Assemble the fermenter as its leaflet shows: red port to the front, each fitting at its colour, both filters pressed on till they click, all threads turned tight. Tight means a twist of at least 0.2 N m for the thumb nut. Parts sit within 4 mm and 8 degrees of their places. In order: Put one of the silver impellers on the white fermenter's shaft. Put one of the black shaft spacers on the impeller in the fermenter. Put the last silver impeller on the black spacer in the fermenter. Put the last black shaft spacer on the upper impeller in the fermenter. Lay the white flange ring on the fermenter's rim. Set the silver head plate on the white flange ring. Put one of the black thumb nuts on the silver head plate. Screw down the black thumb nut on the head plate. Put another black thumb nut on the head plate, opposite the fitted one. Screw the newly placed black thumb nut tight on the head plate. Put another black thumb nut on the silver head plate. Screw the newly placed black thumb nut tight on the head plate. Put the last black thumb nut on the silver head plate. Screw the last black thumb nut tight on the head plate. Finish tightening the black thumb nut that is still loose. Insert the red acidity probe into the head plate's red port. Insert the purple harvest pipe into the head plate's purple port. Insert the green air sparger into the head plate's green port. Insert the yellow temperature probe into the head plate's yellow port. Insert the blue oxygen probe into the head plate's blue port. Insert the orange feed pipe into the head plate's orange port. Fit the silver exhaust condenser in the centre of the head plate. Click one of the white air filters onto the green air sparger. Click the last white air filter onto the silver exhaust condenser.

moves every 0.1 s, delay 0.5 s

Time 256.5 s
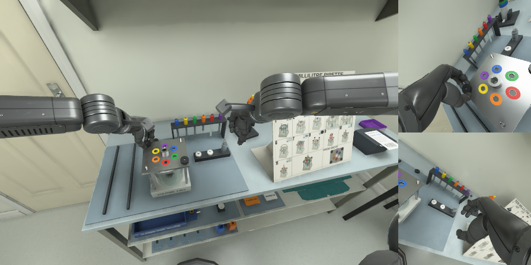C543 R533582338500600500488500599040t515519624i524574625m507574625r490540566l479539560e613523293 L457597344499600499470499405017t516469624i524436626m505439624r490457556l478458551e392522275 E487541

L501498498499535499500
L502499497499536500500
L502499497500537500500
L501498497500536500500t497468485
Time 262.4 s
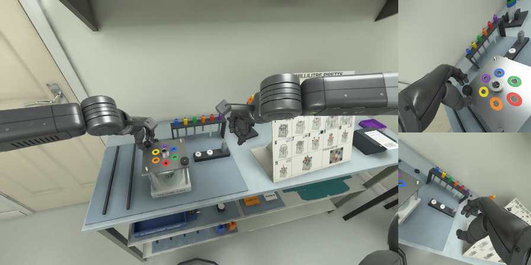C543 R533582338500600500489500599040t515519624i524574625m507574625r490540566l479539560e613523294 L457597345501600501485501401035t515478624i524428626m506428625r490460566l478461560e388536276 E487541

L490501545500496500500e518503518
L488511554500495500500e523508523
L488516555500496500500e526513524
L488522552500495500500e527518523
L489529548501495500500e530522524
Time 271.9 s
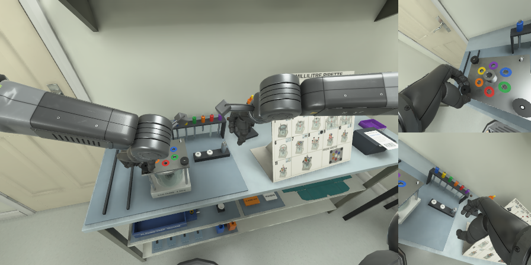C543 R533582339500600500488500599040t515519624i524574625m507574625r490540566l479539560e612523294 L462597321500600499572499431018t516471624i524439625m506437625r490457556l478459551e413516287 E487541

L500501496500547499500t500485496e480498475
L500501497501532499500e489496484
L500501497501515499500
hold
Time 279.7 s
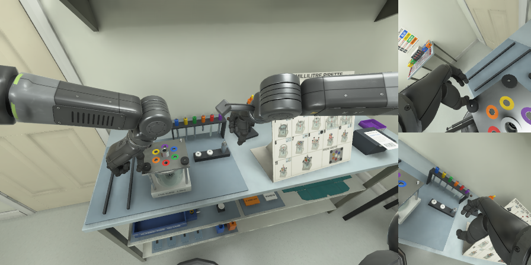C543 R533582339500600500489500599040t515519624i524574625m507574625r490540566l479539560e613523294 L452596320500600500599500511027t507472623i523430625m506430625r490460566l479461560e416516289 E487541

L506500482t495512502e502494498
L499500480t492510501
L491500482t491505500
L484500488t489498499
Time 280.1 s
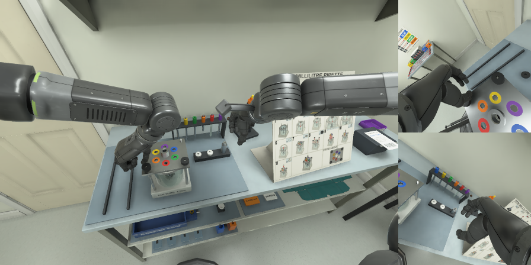C543 R533582338500600500489500599040t515519624i524574625m507574625r490540566l479539560e613523293 L457596322500600500599500511023t522468623i523430625m506430625r490460566l479461560e421517290 E487541

L481500497t490493499
L482499504t494488499
L487499511t499487499
L492499516t504488499
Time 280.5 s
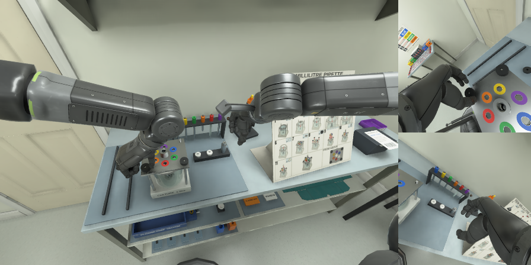C543 R533582338500600500489500599040t515519624i524574625m507574625r490540566l479539560e612523293 L458596317500600500599500511040t522485625i523430625m506430625r490460566l479461560e420516290 E487541

L500500520t507491500
L508500521t508496500
L518500512t505501501
L523499501t503504501
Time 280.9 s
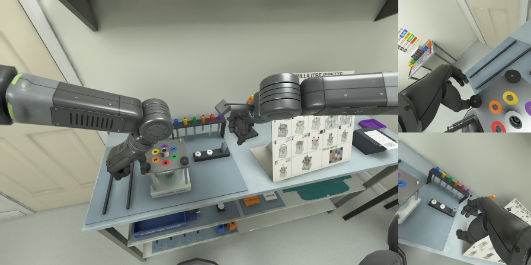C543 R533582339500600500488500599040t515519624i524574625m507574625r490540566l479539560e612523294 L452596317500600500599500511037t507483624i523430625m506430625r490460566l479461560e416516288 E487541

L522499489
L516500482t500503500
L507500485
L502500492
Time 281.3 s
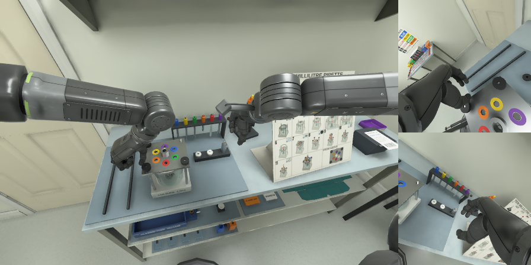C543 R533582338500600500489500599040t515519624i524574625m507574625r490540566l479539560e613523293 L453597324500600500599500511026t514471623i523430625m506430625r490460566l479461560e418517289 E487541

hold
hold
hold
L494498492
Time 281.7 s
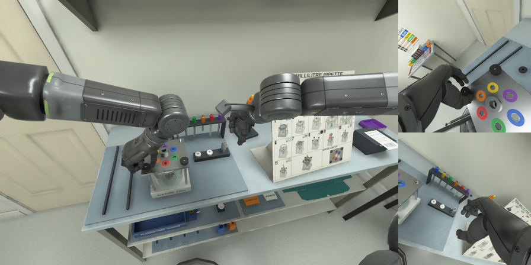C543 R533582338500600500489500599040t515519624i524574625m507574625r490540566l479539560e612523293 L461597320500600500599500511030t516476624i523430625m506430625r490460566l479461560e423518292 E487541

L487497485
L483497485
L481498490t499497500e486494492
L481499499t500494500
L483499506t502493500
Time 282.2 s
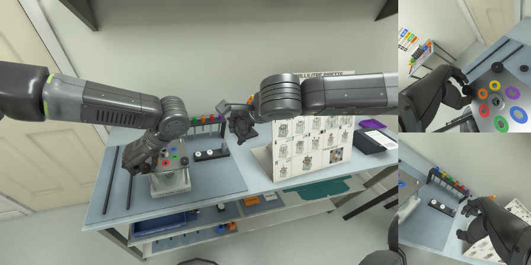C543 R533582338500600500488500599040t515519624i524574625m507574625r490540566l479539560e612523293 L461597319500600500599500511031t515476624i523430625m506430625r490460566l479461560e423518292 E487541

L487500512t503493499
L491500517t505494499
L499500521t506498500
L508500521t506501501
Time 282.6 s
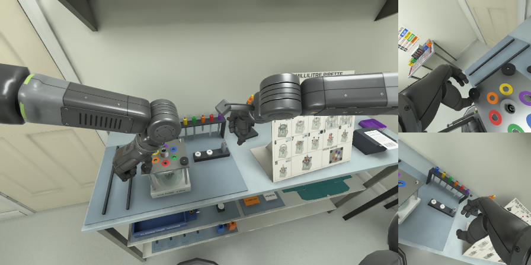C543 R533582338500600500488500599040t515519624i524574625m507574625r490540566l479539560e612523294 L455597315500600500599500511036t513481625i523430625m506430625r490460566l479461560e417516289 E487541

L517499512t501503501
L523499501t499503500
L521500489t498503500
L516500482
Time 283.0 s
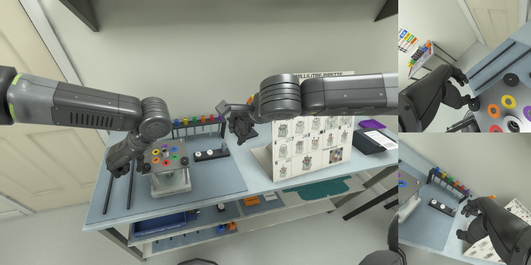C543 R533582339500600500488500599040t515519624i524574625m507574625r490540566l479539560e613523294 L452597319500600500599500511027t512472623i523430625m506430625r490460566l479461560e415516289 E487541

L508500485
hold
hold
hold
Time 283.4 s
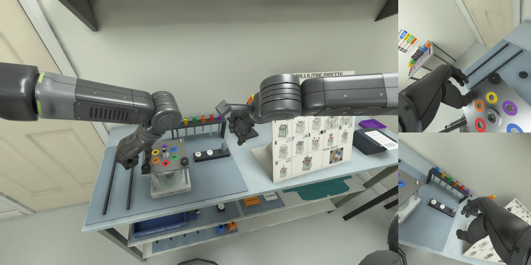C543 R533583338500600500489500599040t515519624i524574625m507574625r490540566l479539560e612523293 L457597324500600500599500511029t516474624i523430625m506430625r490460566l479461560e421518291 E487541

L499499499500502500500t500497500i500502500m500502500
L499499499500504500500t500492500i500508500m500508500
L499499499500505500500t500494500i501507500m500506500
L499499499500506500500t500492498i500503499m500503499r500500499l500500499
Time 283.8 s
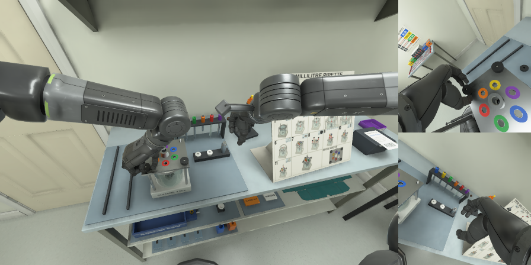C543 R533582339500600500489500599040t515519624i524574625m507574625r490540566l479539560e612523294 L462597319500600500599500511031t515476624i523430625m506430625r490460566l479461560e423518292 E487541

L499499498500511500500t502481493i499506497m500506496r500500497l500500497
L499499499500517500500t503469487i498513495m499511494e496492495
L498499499500527500500t503469487i498514495m499512495r500500497l501500497
L498498499500536500500t503469487i498517494m499513495r500500497l501499497
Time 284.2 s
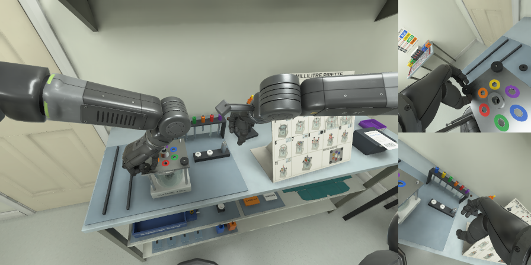C543 R533582338500600500489500599040t515519624i524574625m507574625r490540566l479539560e612523294 L462597319500600500600500507023t515473625i523435625m506435625r490460566l479461560e423518292 E487541

L498498499500547499500
L498499499500555499500m500512495r500500497l500500498e467492481
L498499499501558499500r500499497l500500498
L499499499501559500500e455498472
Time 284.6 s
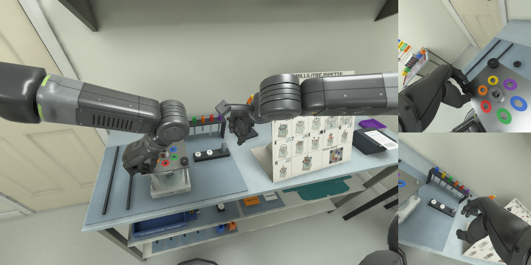C543 R533582338500600500489500599040t515519624i524574625m507574625r490540566l479539560e612523293 L462597319500600499599500489017t516469623i524435625m506438623r490460563l479461557e422515290 E487541

L499499499500559500500r500499498l500499498
L500499499500560500500e451508464
L500499499500558499500
L500499498500555499500r500499499l500499499e469502467
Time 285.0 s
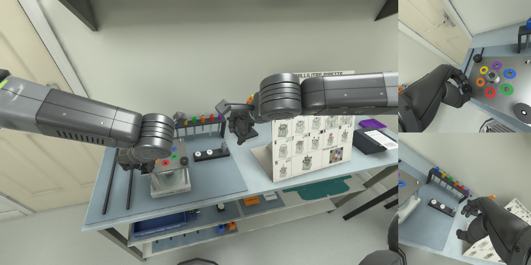C543 R533582338500600500488500599040t515519624i524574625m507574625r490540566l479539560e612523294 L462597319500600499578499438017t516469624i524436625m505439624r490460560l479460555e413513286 E487541

L500499498500546499500e484494476
L500499498501536499500
L500499498500530499500t503470487i497517494r499499499
L500499498500528500500e493507496
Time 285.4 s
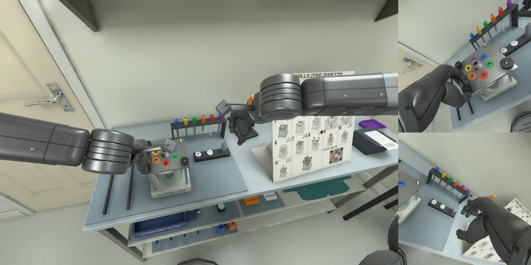C543 R533582339500600500488500599040t515519624i524574625m507574625r490540566l479539560e613523294 L462597319499600499499499400017t515469624i524436625m505438624r490459558l478459552e391516271 E487541

L501499498500529500500e486527500
L501499498500531500500e481543502
L500499498500532499500e485548505
L501499498500533499500e489549507
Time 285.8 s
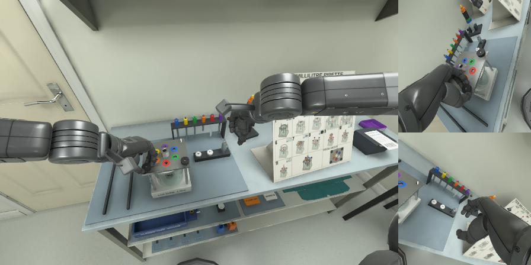C543 R533582338500600500489500599040t515519624i524574625m507574625r490540566l479539560e613523293 L462597319500600500442500418017t515468624i524436625m505438624r490458557l478458551e386514264 E487541

Re500500500 L501499498500541500500e498553515
L500499498500550500500
L500499497499557500500
L500499497500558500500
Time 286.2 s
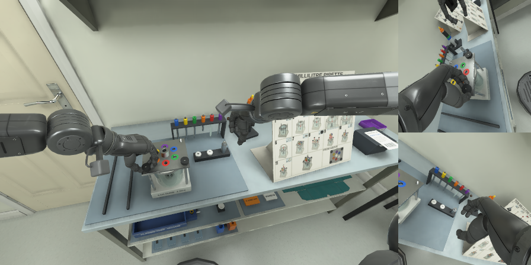C543 R533582338500600500489500599040t515519624i524574625m507574625r490540566l479539560e613523293 L462597320499600500418500443017t515468624i524436625m505438624r489458556l478458551e382522264 E487541

L500499497500553500500
L500499497500544500500e530502528
L500499496500539501500
L499499496500536501500e527493521
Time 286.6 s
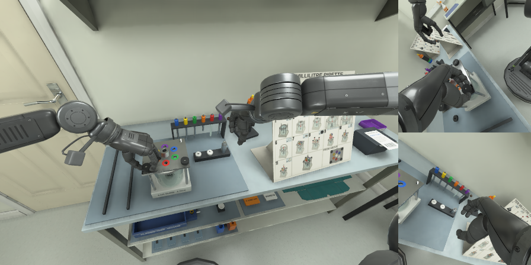C543 R533582338500600500489500599040t515519624i524574625m507574625r490540566l479539560e613523293 L462597320500600500400500495017t515468624i524436625m505438624r489458556l478458551e381542269 E487541

L499499496500528501500e522495517
L499498497500520502500t499469486e516494511
L498498497500514502500
L498499497500513501500
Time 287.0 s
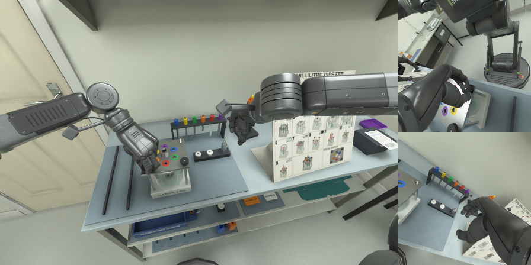C543 R533582338500600500489500599040t515519624i524574625m507574625r490540566l479539560e613523293 L462597319501600500421501561016t517469624i524436625m505439624r489458556l478458551e392547281 E487541

L498499497500513501500t497469486
L498498497500513501500
L498498497500512501500
L498499497500512501500t496469486
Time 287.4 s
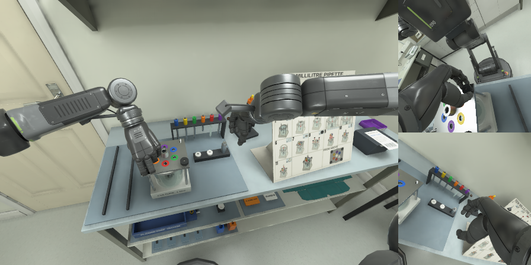C543 R533582338500600500489500599040t515519624i524574625m507574625r490540566l479539560e612523293 L462597319501600500452501588015t519469624i524437625m505440623r489458556l478458551e401545288 E487541

L498499497501512501500
L498498497501512501500
L498498497501513501500t494469486e508494504
L498499497500513501500e509490504
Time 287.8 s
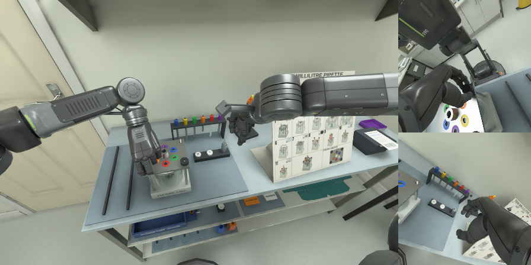C543 R533582338500600500489500599040t515519624i524574625m507574625r490540566l479539560e612523293 L462597319501600499465501594015t519469624i524437625m505440623r489458556l478458551e404546289 E487541

L498498497500512501500e509489504
L498498497500512501500e510487504
L498498497501513502500
L498498497501513502500t493469486e511487504
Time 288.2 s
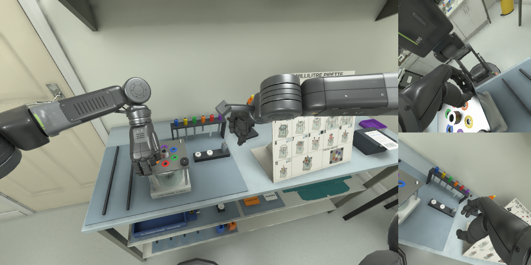C543 R533582338500600500489500599040t515519624i524574625m507574625r490540566l479539560e612523293 L462597319501600500480501598015t519469624i524436625m505440623r489458556l478458551e407546291 E487541

L497498497501513501500e509488503
L497498497500513501500e509487502
L497498497500519501500t492469486m501509496e512485503
L497498498501528501500
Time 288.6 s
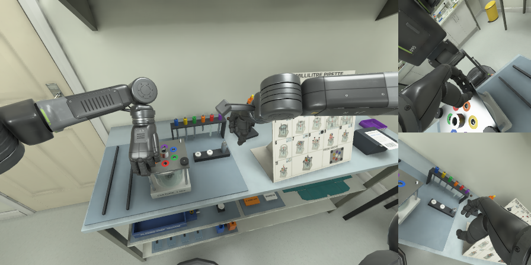C543 R533582338500600500489500599040t515519624i524574625m507574625r490540566l479539560e612523293 L462597319501600499497501600015t519469624i524437625m505441623r489458556l478458551e410542292 E487541

L499499498500496500500
R499498498 Lt491469486
hold
hold
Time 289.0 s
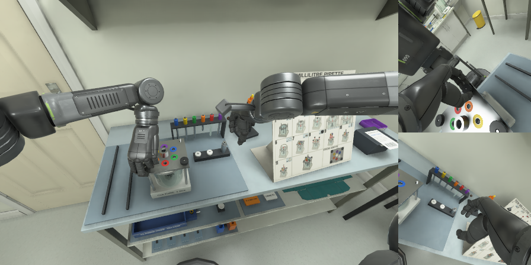C543 R533582338500600500489500599040t515519624i524574625m507574625r490540566l479539560e612523293 L462597319501600499513501599015t519469624i524437625m505441623r489458556l478458551e413537293 E487541

hold
L500499498501505501500
L499499498501508501500e505494501
L499499498501510501500
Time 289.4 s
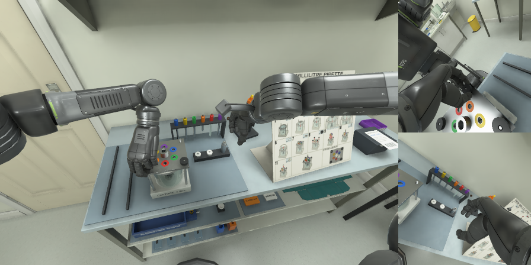C543 R533582338500600500488500599040t515519624i524574625m507574625r490540566l479539560e613523293 L462597319502600498516501599016t515469624i524437625m505439624r489458556l478458551e414537294 E487541

L499499499501510501500e508490501
hold
L499499498501504501500
hold
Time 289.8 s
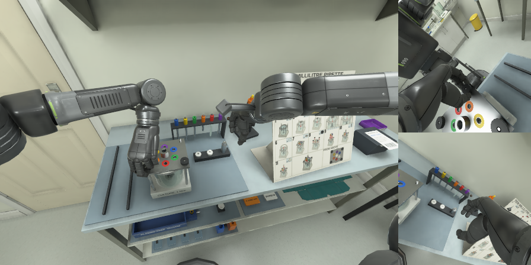C543 R533582338500600500489500599040t515519624i524574625m507574625r490540566l479539560e613523293 L462597319502600498518501598016t515469624i524437625m505439624r489458556l478458551e414537294 E487541

hold
hold
L499499498500500500500
hold
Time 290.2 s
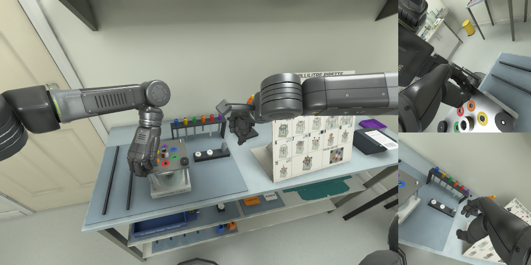C543 R533582338500600500489500599040t515519624i524574625m507574625r490540566l479539560e612523293 L462597319502600498528501596016t515469624i524436625m505439624r489458556l478458551e416534294 E487541

hold
hold
Lt496481493i498511497m500506497
Lt499497499i500502499m500501499
Lt500501500i500499500m500499500
